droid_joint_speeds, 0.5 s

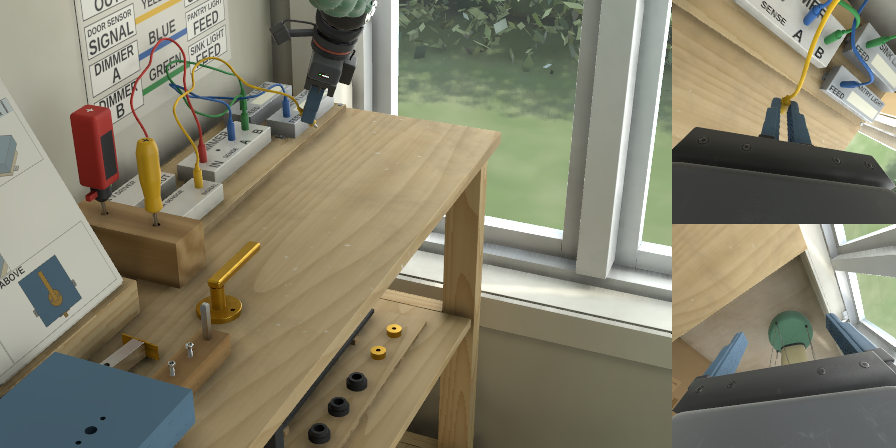R joints 127 19 -143 120 109 -42 76, 637 -68 341, 0 0 -100, 0 -100 0, 110. L joints 83 31 -117 87 61 -54 -70, 888 152 102, 35 5 -93, 57 -80 17, 11. Torso joints 880. Camera -252 1356 795, 59 -65 -48, -75 -66 -2

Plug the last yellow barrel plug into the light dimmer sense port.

[0.00, 0.00, 0.00, 0.00, 0.00, 0.00, 0.00, 0.00, -0.02, 0.02, -0.20, -0.11, -1.08, -0.03, 0.18, 1.00, 0.000]
